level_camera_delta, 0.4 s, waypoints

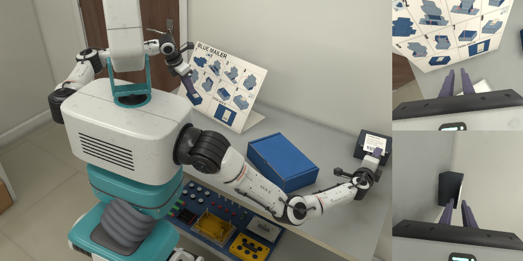R 697 876 994, 61 10 79, 4 -99 10, 24. L -19 792 1325, 35 91 23, 56 0 -83, 20. Base. Camera 951, 0 61 79, 100 -1 0

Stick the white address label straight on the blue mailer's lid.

R500500500500500500476 L500500500 B500500500
